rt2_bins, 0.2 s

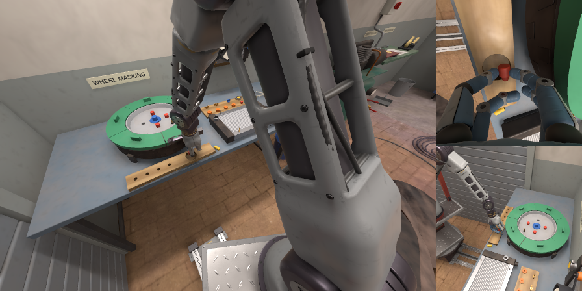R 784 246 45, 29 2 -96, 90 34 28, 17, tips 18 -25 148, 18 8 145, -18 31 146, -18 11 130. Base. Camera 303 181 551, 69 -8 -72, -11 -99 0

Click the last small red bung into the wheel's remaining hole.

0 126 127 131 128 128 128 228 128 128 128 128 128 128 128 128 128 128 128 128 128 128 128
